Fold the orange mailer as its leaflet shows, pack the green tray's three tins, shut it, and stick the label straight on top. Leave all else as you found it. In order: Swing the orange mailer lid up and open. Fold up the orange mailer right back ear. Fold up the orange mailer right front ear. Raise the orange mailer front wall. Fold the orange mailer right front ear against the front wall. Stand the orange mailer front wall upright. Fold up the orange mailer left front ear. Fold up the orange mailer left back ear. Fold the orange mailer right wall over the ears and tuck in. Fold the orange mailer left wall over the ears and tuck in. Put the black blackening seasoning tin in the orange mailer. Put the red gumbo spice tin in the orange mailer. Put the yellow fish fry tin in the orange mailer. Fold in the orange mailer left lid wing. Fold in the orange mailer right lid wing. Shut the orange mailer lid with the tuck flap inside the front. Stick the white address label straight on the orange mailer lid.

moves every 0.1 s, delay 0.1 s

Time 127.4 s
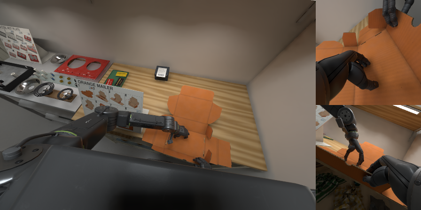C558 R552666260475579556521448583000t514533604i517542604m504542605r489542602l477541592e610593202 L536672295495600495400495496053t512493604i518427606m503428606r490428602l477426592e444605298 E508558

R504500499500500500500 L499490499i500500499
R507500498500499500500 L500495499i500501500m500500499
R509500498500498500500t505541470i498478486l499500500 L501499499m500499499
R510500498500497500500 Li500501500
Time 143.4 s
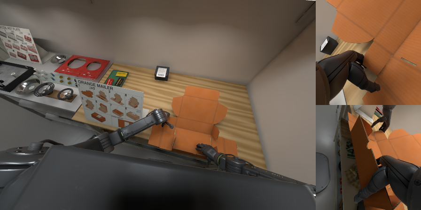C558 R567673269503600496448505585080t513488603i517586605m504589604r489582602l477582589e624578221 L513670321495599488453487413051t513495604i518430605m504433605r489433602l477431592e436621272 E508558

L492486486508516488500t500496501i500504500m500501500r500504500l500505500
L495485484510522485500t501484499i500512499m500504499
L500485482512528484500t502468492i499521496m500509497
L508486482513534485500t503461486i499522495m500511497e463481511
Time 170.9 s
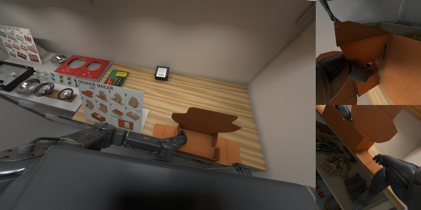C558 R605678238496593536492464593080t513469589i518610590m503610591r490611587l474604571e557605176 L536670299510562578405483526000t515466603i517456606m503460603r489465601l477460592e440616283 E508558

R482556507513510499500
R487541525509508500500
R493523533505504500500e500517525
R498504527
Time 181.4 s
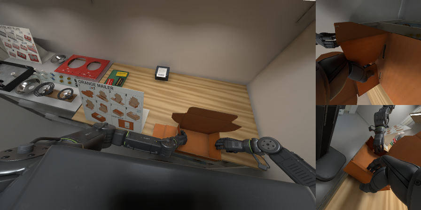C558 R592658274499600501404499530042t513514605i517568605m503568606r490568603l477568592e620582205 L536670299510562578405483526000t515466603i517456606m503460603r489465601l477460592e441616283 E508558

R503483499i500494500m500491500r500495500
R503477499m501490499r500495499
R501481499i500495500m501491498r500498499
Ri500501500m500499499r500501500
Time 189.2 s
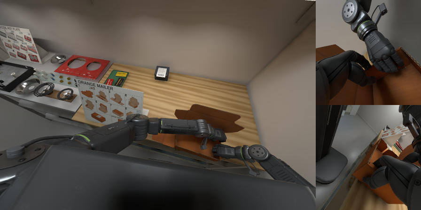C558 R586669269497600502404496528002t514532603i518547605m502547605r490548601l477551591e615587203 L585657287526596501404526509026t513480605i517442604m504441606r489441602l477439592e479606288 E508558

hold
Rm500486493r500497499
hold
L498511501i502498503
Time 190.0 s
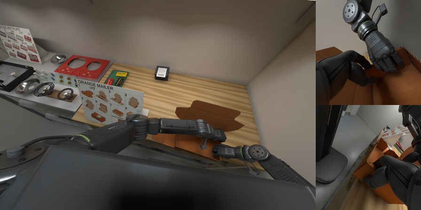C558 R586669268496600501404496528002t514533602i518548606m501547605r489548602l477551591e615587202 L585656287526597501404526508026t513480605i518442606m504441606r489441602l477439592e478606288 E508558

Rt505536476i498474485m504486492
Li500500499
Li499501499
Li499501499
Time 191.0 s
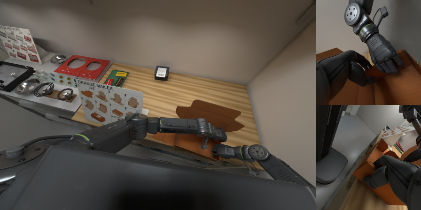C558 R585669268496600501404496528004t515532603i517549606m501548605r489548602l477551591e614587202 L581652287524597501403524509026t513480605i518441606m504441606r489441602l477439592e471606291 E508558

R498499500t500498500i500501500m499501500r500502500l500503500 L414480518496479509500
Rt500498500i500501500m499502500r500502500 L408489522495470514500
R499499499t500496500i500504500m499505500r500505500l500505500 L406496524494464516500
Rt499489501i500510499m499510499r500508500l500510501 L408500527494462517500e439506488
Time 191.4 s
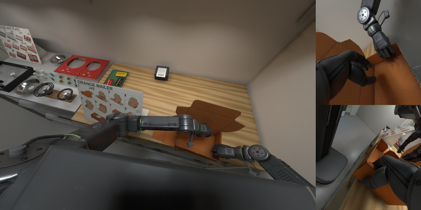C558 R585669268496600501404496528009t515529603i518551606m500551606r489551602l477554591e615586201 L555646292515599502402515486026t513480605i518441606m504441606r489441602l477439592e448611290 E508558

Rt499484501i500514499m501512499r500513500l500513501 L411504530494460517500e446502488
Rt499488501m503511500r500508500l500509500 L420509535492456516500
Rt499494501r501507500l500505500 L430514539490452514500
Ri500501500 L443521544489449513500e485497498
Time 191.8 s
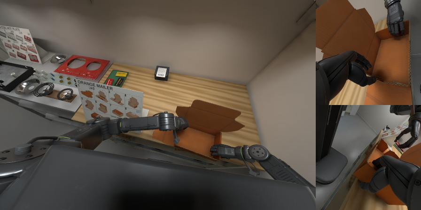C558 R586669268496600501404496528037t513515604i518565605m502564605r489562602l477566592e615587202 L527648303498600496417496444026t513480605i518441606m504441606r489441602l477439592e433612286 E508558

L454527547489450511500e492480523
Rm501500500 L472537554493461509500e503469540
L489547560e516474536
L499548548499489503500e521488520
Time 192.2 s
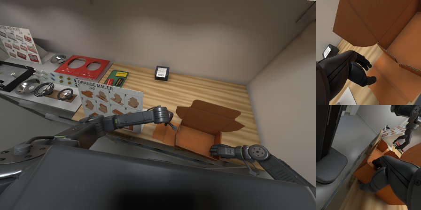C558 R586669268496600501404496528039t513514605i518565605m503565605r490565602l477568592e615587202 L514658318492598482455480413026t513480605i518441606m504441606r489441602l477439592e433606294 E508558

L501543528e517500505
L499533507
L497523496501500499500
L495514487501500499500
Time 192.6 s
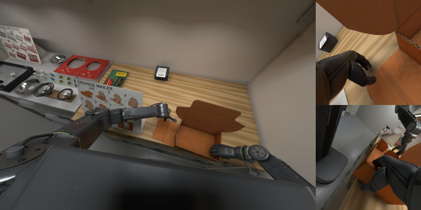C558 R585669268496600501404496528039t513514605i518565605m504565605r490565602l477568592e615586201 L514671327491598481461479411026t513480605i518441606m504441606r489441602l477439592e437606295 E508558

L492508482500498499500
L491503479500496500500
L490503477500494500500
L489503477500493500500
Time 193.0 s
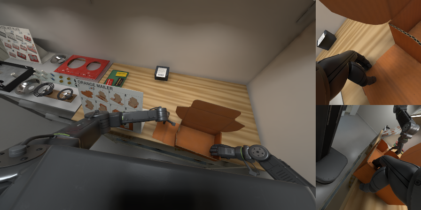C558 R586669268496600501404496528039t513514605i518565605m504565605r490565602l477568592e615587202 L513673322493598481463480409027t513480605i518441606m504441606r489441602l477439592e434608292 E508558

L490503477500492500500
L491503480499493501500
L493502484499495501500i500501500
L495497492499497501500
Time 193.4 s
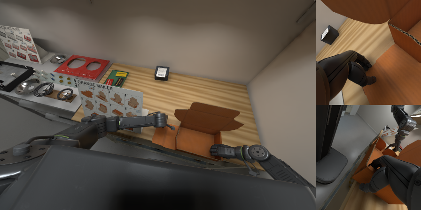C558 R586669268496600501404496528039t513514605i518565605m504565605r490565602l477568592e615587202 L510673316495598481470480407027t513480605i518441606m504441606r489441602l477439592e432610289 E508558

L497489498
L496481490e494495503
L494475475e489494503
L492476464e489481519
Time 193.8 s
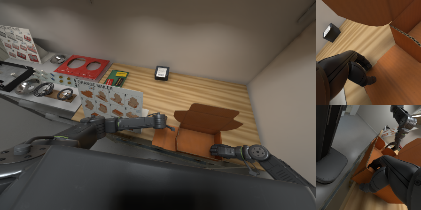C558 R586669268496600501404496528039t513514605i518565605m504565605r490565602l477568592e615587201 L509670313494598480472480406026t513480605i518442606m504441606r489441602l477439592e430609289 E508558

L493483471e493480522
L495491483e497484518
hold
hold
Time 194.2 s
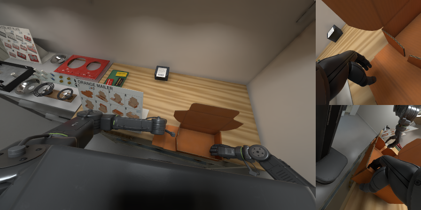C558 R586669268496600501404496528039t513514605i518565605m504565605r490565602l477568592e615587202 L508664306494598481472480406026t513480605i518442606m504441606r489441602l477439592e428604294 E508558

hold
hold
hold
R499499499
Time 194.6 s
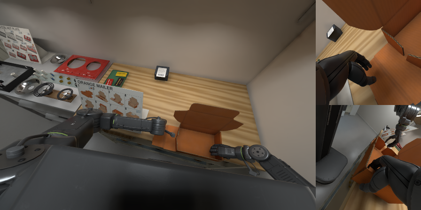C558 R586669268496600501404496528039t513514605i518565605m504565605r490565602l477568592e615586202 L508664305494598480472479406026t513480605i518442606m504441606r489441602l477439592e428604294 E508558

R499499499 L498499498
hold
hold
hold
hold
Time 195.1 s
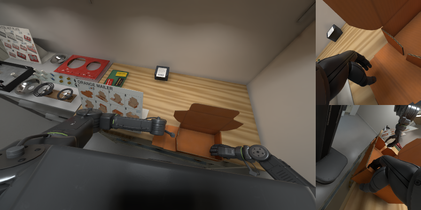C558 R586669268496600501404496528039t513514605i518565605m504565605r490565602l477568592e615586202 L507664305494598480472479406026t513480605i518442606m504441606r489441602l477439592e428604294 E508558

hold
R499499500 L499500500 B499500500
R499499502 L500500502 B497500500
R499499504 L500499504 B495500500
R500499506 L500499506 B493500500
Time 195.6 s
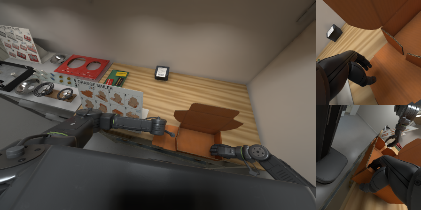C558 R586668269496600501404496528039t513514605i518565605m504565605r490565602l477568592e615587202 L507664305494598480472479406026t513480605i518442606m504441606r489441602l477439592e428604294 E508558

R501499509 L500499509 B492500500
R501499511 L501499512 B490500500
R502499514 L501500514 B488500500
R501499515 L502500515 B487500500
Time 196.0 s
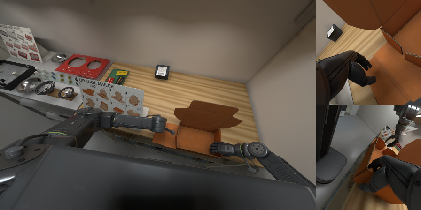C558 R586668273496600501404496528039t513514605i518565605m504565605r490565602l477568592e615588205 L508664310494598480472479406026t513480605i518442606m504441606r489441602l477439592e428603296 E508558

R502499516 L502500516e504494507 B486500500
R502500518 L502499518 B485501500
R502500519 L502499520 B485501500
R502499521 L502499520 B484500500
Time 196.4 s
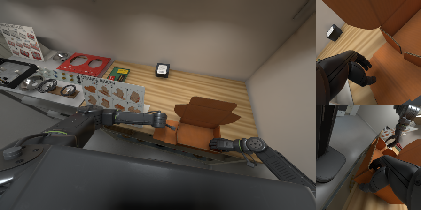C558 R587669278496600501404496528039t513514605i518565605m504565605r490565602l477568592e614592209 L509664315494598480472479406026t513480605i518442606m504441606r489441602l477439592e430602297 E508558

R502499521 L502499521 B484500500
R503499521 L503499520 B484500500
R502499520 L502499520 B484500500
R502499520 L501500520 B484500500
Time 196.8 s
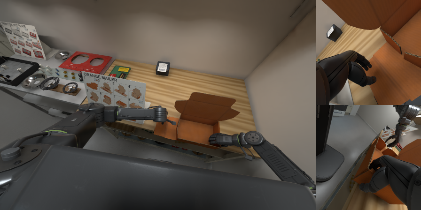C558 R588669285496600501404496528039t513514605i518565605m504565605r490565602l477568592e613595214 L510664322494598480472479406026t513480605i518442606m504441606r489441602l477439592e432601299 E508558

R502499519 L501499519 B485500500
R502499518 L502499518 B486500500
R502499517 L502499517 B488500500
R501499515 L502500515 B489500500
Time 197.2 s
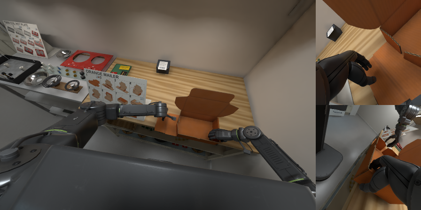C558 R589669291496600501404496528039t513514605i518565605m504565605r490565602l477568592e612598219 L511664328494598480472479406026t513480605i518442606m504441606r489441602l477439592e434600301 E508558

R501499513 L501500513e505495506 B490500500
R500499510 L500500511 B492501500
R500499508 L500499508 B494501500
R500499506 L500499507 B496500500
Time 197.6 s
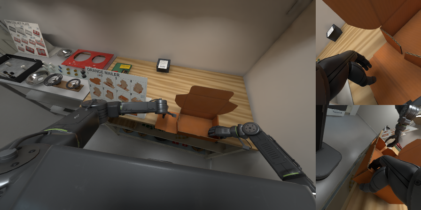C558 R590669296496600501404496528039t513514605i518565605m504565605r490565602l477568592e612599223 L512664332494598480472479406026t513480605i518442606m504441606r489441602l477439592e435598302 E508558

R500499505 B497500500
hold
hold
hold
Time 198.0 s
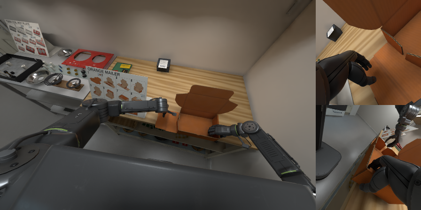C558 R590669296496600501404496528039t513514605i518565605m504565605r490565602l477568592e611599223 L512664333494598480472479406026t513480605i518442606m504441606r489441602l477439592e435598302 E508558

Le500505496
L499499499e501516486
Le503527476
Le506533468
Le509535463
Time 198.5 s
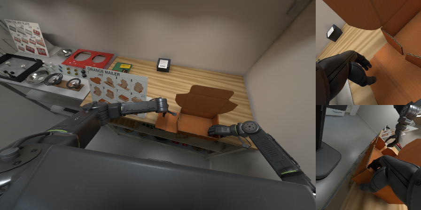C558 R590669296496600501404496528039t513514605i518565605m504565605r490565602l477568592e612599223 L512664333494598480472479406026t513480605i518442606m504441606r489441602l477439592e436604296 E508558

Le513534461
Le517532459
Le516525466
L497501499
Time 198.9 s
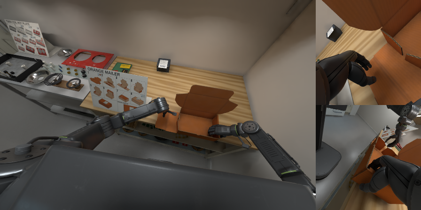C558 R590669296496600501404496528039t513514605i518565605m504565605r490565602l477568592e611599223 L512664333495598480472479406026t513480605i518442606m504441606r489441602l477439592e440615284 E508558

hold
hold
hold
hold
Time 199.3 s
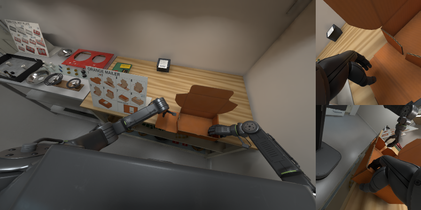C558 R590669296496600501404496528039t513514605i518565605m504565605r490565602l477568592e611599223 L512664333494598480472479406026t513480605i518442606m504441606r489441602l477439592e441616282 E508558

R499478499t500495500i500505500m500505500r500505500l500504500 Lt500504500i500495500m500495500r500495500l500495500
R498459500500501500500t500493500i500507500m500506500r500507500 L498500495502500499500t500510500i500489500m500490500r500489500l500490500
R496452503499509499500 L493501473509503496500t500515500i500485500m500485500r500486500l500486499
R493459506498519497500l500503500 L487502447518506492500t500517500i500483500m500483500r500484500l500486498
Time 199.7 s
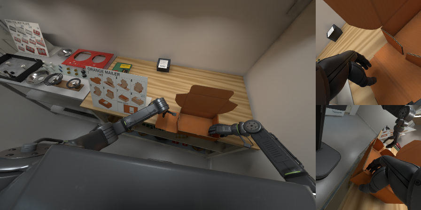C558 R590661297497600501404497529049t513509605i518570605m503570605r490571602l477571592e615595221 L511664332495598481472480406040t513486605i518434606m504434606r489433602l476431592e439617280 E508558

R489471510497528495500m500501500 L482504427525509488500t500518500i500483500m500483500r500483500l500487496
R486481513496534494500 L480508418527511487500t500518498i500483498m500483499r500485499l501490495
R480494516497534495500 L481519419525513487500t500517494i500484494m500483495r500483496l500486492
R474506517497531496500 L482531424523515489500t501516491i500484491m500485492r500483493l499484489e457494434
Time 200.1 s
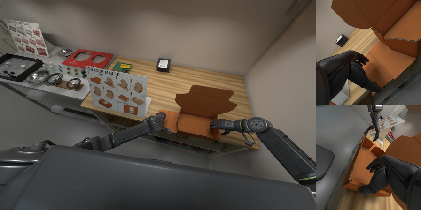C558 R587652300503600497417504556052t513507605i518572605m503571605r490572602l477574592e617592219 L507666313505600507463509408081t513509604i518412605m504412605r489413602l477416588e422620259 E508558

R467524516499522497500 L486544433521513491500t500516490i500482488m500486491r500481489l498483486e474495440
R463540514 L492553444520510492500t498514490i500484488m500485490r501488491l497486486e494499446
R466549509 L503558463518503493500i500490491r500492493l498492491e520508458
R472549506 L514557484516498493500i500495495m500494495r500495496e540515477
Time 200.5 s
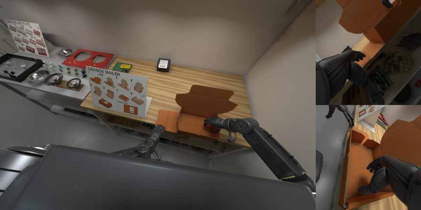C558 R578661305505600494433507574052t513507605i518572605m503571605r490572602l477574592e609602222 L503680294517594530455535418081t512528592i518393593m504393594r490393591l475397573e418620241 E508558

R482541503 L520543506511496494500
R490531501 L520525520
R495519500 L514505520
L506491513
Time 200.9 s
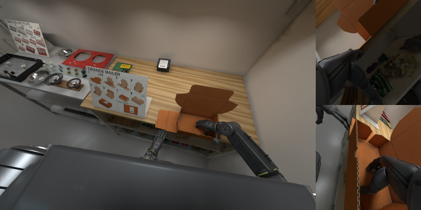C558 R572673307505600495434507574051t513507605i518571605m504571605r490572602l477574592e603608224 L509693296521588542460547421081t511531590i518390590m504389591r489389588l474396571e430624242 E508558

L501481506500501500500
R499507498m500503501 L500475503
Ri501503501 L501472502500502500500
L503470502499503500500m499498499
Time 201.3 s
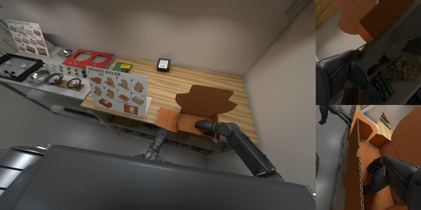C558 R572673308504600497434505575050t513507605i517570605m503570605r490572602l477574592e603608224 L510687298522588542459547422081t511531590i518390590m504391592r489389588l474396571e427624241 E508558

Ri501504501m500504501 L506469501498506501500
L508468501497510502500m498497498
Ri501505501m500504501 L511469500495514503500
Rm500504501 L513472500494516504500m500499500
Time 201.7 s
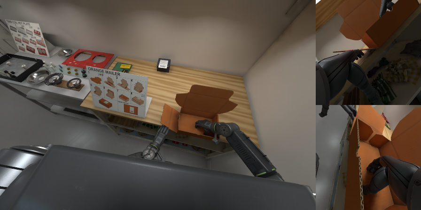C558 R572673308504600497434505575050t513507605i517569605m503570605r490572602l477574592e604608224 L512678299523590538453544424081t511531590i517391591m503389590r489389588l474396571e423622243 E508558

Ri501506501m500505501 L510480500494513503500m501501500
L506489500496508502500i501498498
Ri502507500 Lm500501500
Li501497498
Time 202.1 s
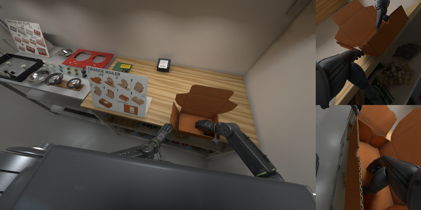C558 R572673307504600497434505575051t513507605i517569606m503572605r490572602l477574592e604608224 L515672298524592530442538428081t511531590i517391591m503389590r489389588l474395571e420621250 E508558

Ri502508499 Li502497498
L500500500
Ri502508500 L501499501500501500500t502498501i501501501m500502502r500503502l501502503
Ri502508500 L505492502496507504500t502492506i501508507m500508507r500509507l502507508
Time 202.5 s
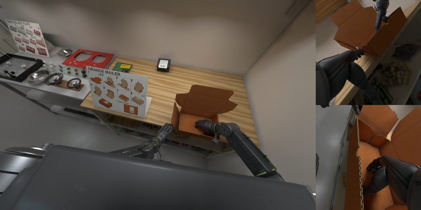C558 R572673307504600497434505575052t513507605i518570605m504572605r490572602l477574592e604608224 L515672298524592529442538428081t511531590i517390590m503389590r489389588l474396571e420621250 E508558

Ri501509500m500502501 L511482505492514508500t501488508i501512509m500512509r500513509l502511510
L511473514488523514500i501513509m500512509r500512509l501511509
L508468522485529519500t500494504i501513508m500512508r500512508l500510508
L504465525484533522500t500497502i501511506m500512506r500512505l500510507e505453605
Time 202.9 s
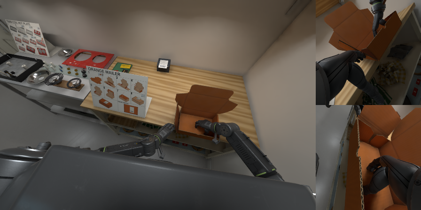C558 R572673308504600497434505575052t513507605i518571605m503573605r490572602l477574592e604608224 L518665301517597516425523438081t513520598i517407602m503404602r489404599l476409583e419617269 E508558

Rm500501501 L500464524485535523500t500496502i501510503m500513503r500514503l501509506e511446598
Ri501509500 L499465521491533514500t500495503i501509501m500512501r500512501l501508504
L498467518497530502500t500493504i501510500m500511500r500512500l500506503
Ri501510500 L499469517501528492500t500493503i500506500r500505500l500504502
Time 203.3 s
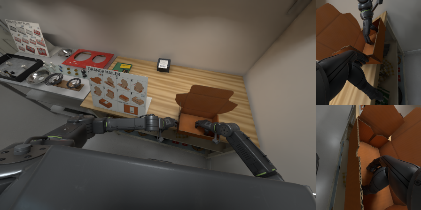C558 R572673307504600497433505575052t513507605i518570605m504572605r490572602l477574592e604608224 L518656306502600502407502464081t513515601i518419605m503418605r489419602l477419589e420601294 E508558

L502472516502526486500t500490503i500506500m500505500r500505500l500504502
Ri501510499m499501501 L510478513502521484500t500489501m500504500r500504500
Ri501511499 L519486508502515484500t500489501r500503500
L524496503501511488500t500495501i500503500
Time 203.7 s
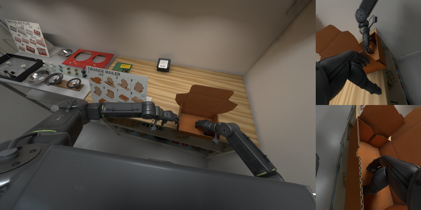C558 R572673307504600497434505575052t513507605i518571605m503572605r490572602l477574592e604608224 L520648311516599501402516491064t513502604i518427605m503426605r489426602l477424591e418593301 E508558

L526504500500509493500t501481501i500510500m501506500
Rm500501502 L524510499500507497500t502464496i500519498m501510499
Ri500507500 L521514499500507499500t503453487i499524496m501512498
Ri500505500 L518514500500506501500t499507499i500495500m500498500r500505500l500503500
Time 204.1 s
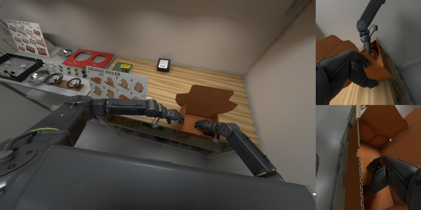C558 R572673307504600497433505574054t513507605i518576605m503572605r490572602l477574592e604608224 L528649311524597500403524501024t514475604i518441604m504436604r489426602l477425592e425593304 E508558

Ri500502500 L515514500500506504500t498528503i500482502m500488502r500500499l500501500
Ri499500500 L513513500500506506500m499486502r500498500l500499500
Ri500499500 L511512500501506507500i500488500m499488501l500499500
Ri500498500m501503502 L510511500501505506500i500489500m499491500l500499500
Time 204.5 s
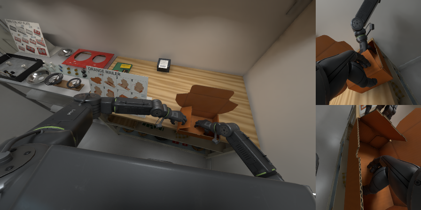C558 R572673307504600497434505575054t513507605i518577605m503570605r490572602l477574592e604608224 L533653311521598498402521508048t512492605i517434605m503429605r489427602l477425592e433592306 E508558

Ri500497500 L509510500i500491500
Ri499496501 L506507500500502503500
Ri499495501m500504502 Li501497500m500498501l500501500
Ri499494501 Li500502500m500499501
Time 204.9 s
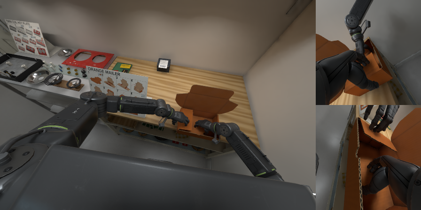C558 R572673307504600497433505575054t513507605i518577605m503570605r490572602l477574592e604608224 L535656311516599498402516512058t512494605i517423605m503423605r489427602l477424592e436592307 E508558

Ri499493500m500505502 Li500504500m500500501
Ri499492500 Lm501501500
Ri499491500 Lm501502500
Ri499492500m501506502 L504504499500502501500t500496500i500504500m500504500r500505500l500506500
